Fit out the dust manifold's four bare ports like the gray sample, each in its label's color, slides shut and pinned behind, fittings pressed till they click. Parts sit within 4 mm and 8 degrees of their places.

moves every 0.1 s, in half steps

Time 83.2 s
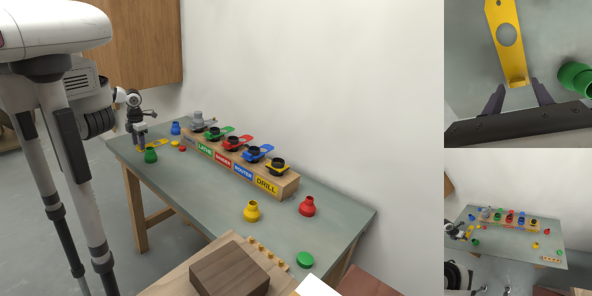C529 R411658522499600501569502428055e336569479

R499522498
R500510500
hold
hold
R500500500500500500466
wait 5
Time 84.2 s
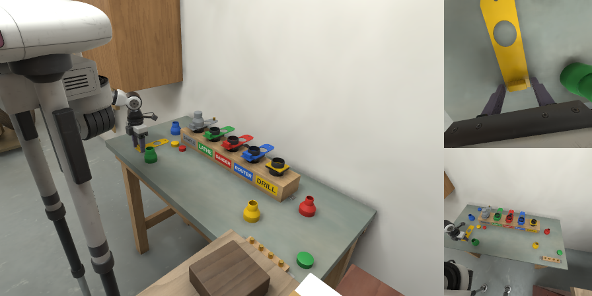C529 R411660522499600501569502428055e337571479

hold
hold
hold
hold
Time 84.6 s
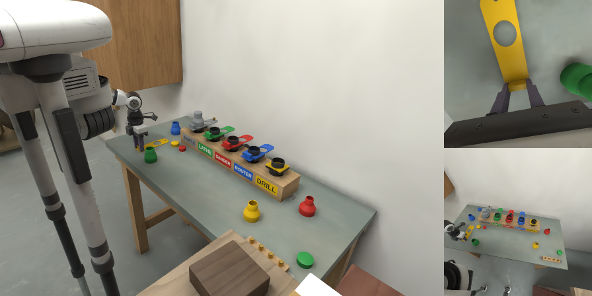C529 R411660522499600501569502428033e337571479

hold
hold
R505484496
R515464489e502486499
R534434474e508470503
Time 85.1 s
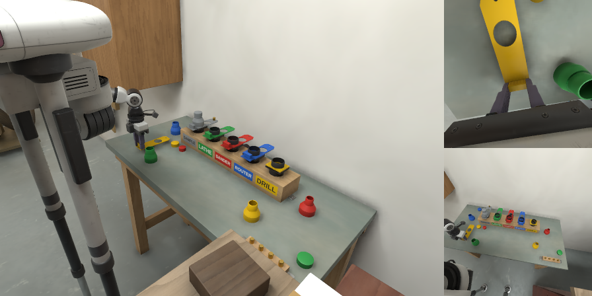C529 R413655520499600501569502428033e337569479

R555410457e516456510
R576402439
R590410428
R598436420
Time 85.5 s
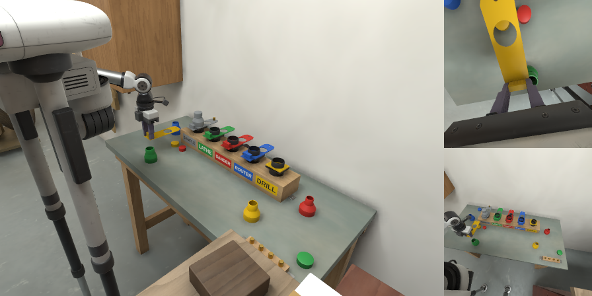C529 R430635507499600502569502428033e343559484

R599464418497500499500
R599486418
R596498417
R594500418
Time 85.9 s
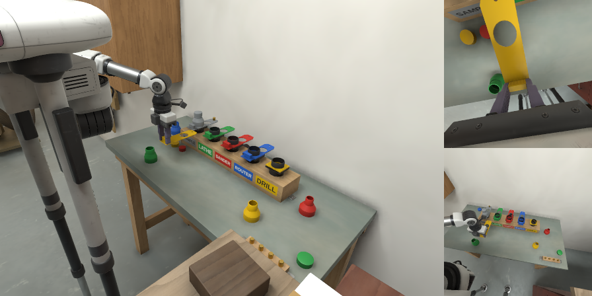C529 R451632489499600501569501428033e361554499

R594500416
R593500414
R591502415
R589500416e648498531
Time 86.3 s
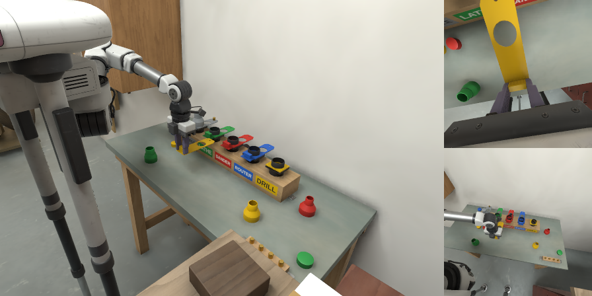C529 R471632471500600501569501428033e390550511

R588500414e650524526
R587500410e651540517
R587500410500500500500e651526499
R587502410
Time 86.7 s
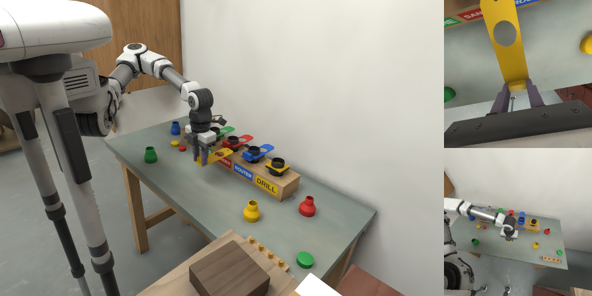C529 R490632451499600501570501428033e423555514

R584504409
R583504407
R581506408
R577506412
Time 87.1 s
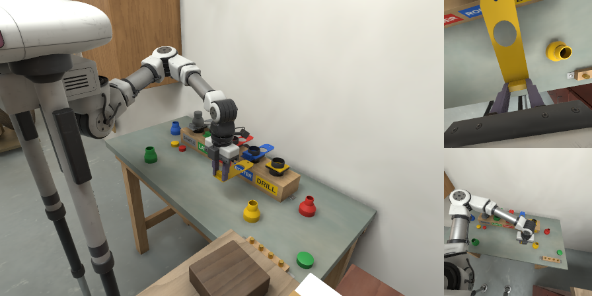C529 R508633431499600501569501428033e452556504

R569506420
R558506443
R546506470
R537506499499500498500
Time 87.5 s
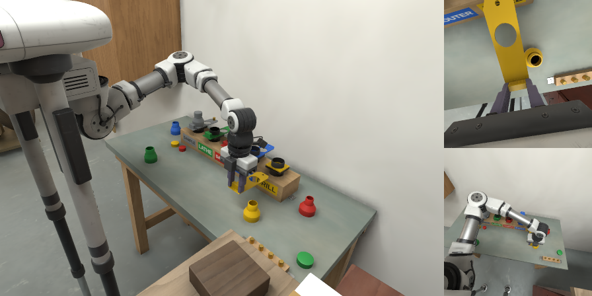C529 R519635421499600501569501428033e468558494

R529506515
R519504518
R512502512
R505502506
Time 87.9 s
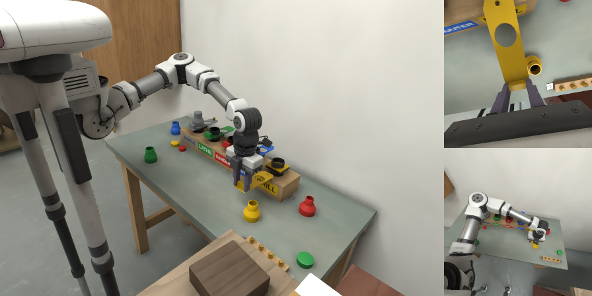C529 R523636424500600501569501428033e468559494

hold
R501500502
hold
hold
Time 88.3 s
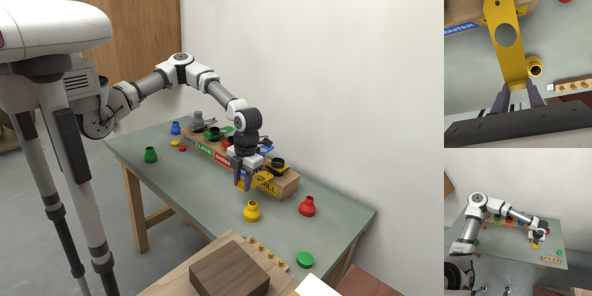C529 R523636424500600501569501428033e468559494

R505498506
R509498511
R512498512
R509500509
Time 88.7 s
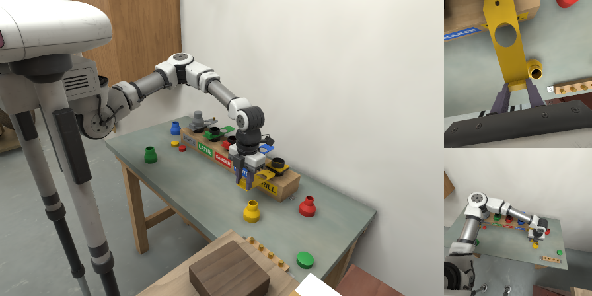C529 R525635426500600501569501428033e468559494

R507500506
R503502503
R503504501
hold
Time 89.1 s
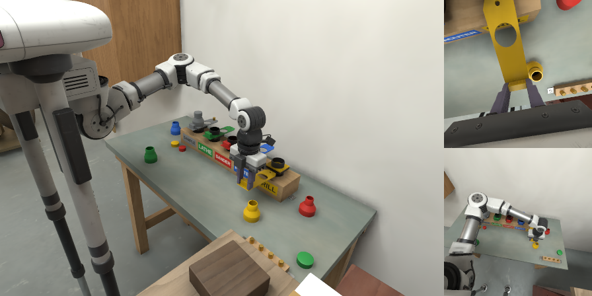C529 R526636427500600501569501428033e468560494

R501504502
R501506502
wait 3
R500500500
hold
R500502500
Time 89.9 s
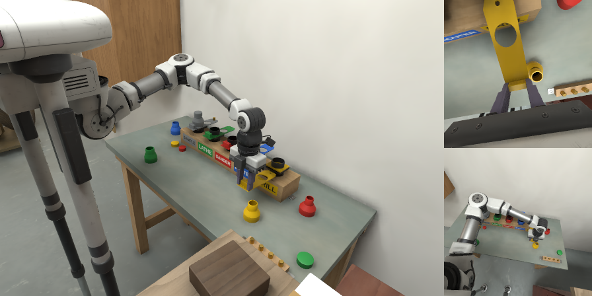C529 R526637427500600501569501428033e468560494

hold
R501502502
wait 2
R499500498
R496498495
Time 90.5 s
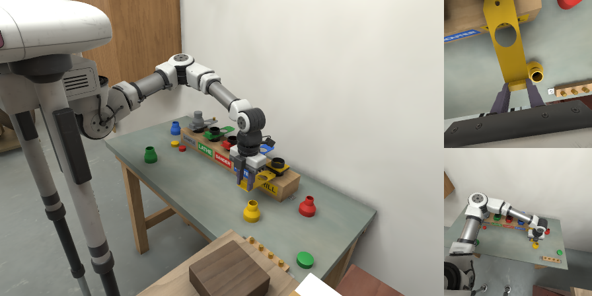C529 R525637427500600501569501428033e468560494

R496494495
R497488499
R500488500
R503490501
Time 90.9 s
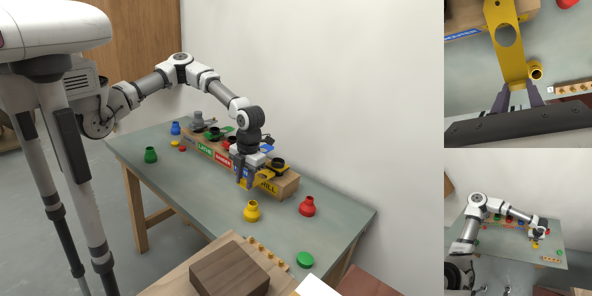C529 R525635426500600501569501428033e468559494

R503494503
R503498503
R501502502
R503506501
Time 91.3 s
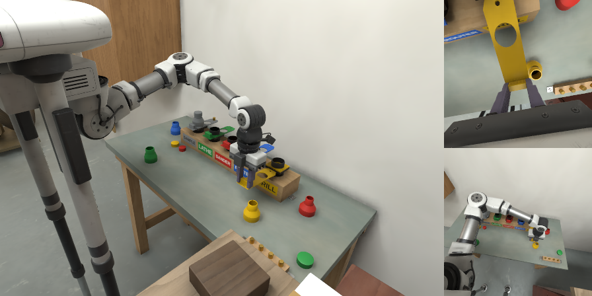C529 R525635427500600501569501428033e468559494

R503508501
R503506503
R501504502
R501504502
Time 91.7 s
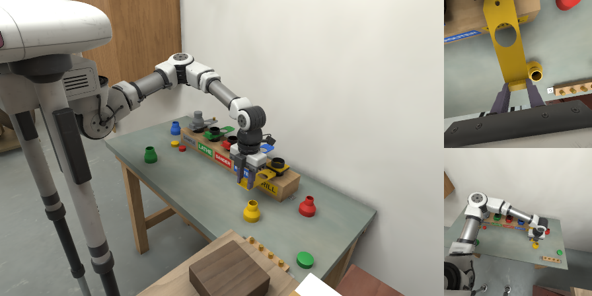C529 R526636427500600501569501428033e468560494

hold
hold
hold
R497500499e501508502
R496502495
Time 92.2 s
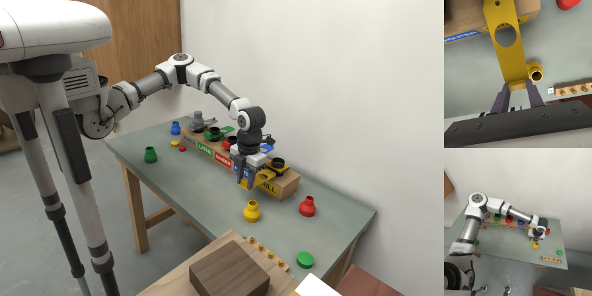C529 R526636427500600501569501428033e468560494

R497508497
R500512500
hold
R503502503
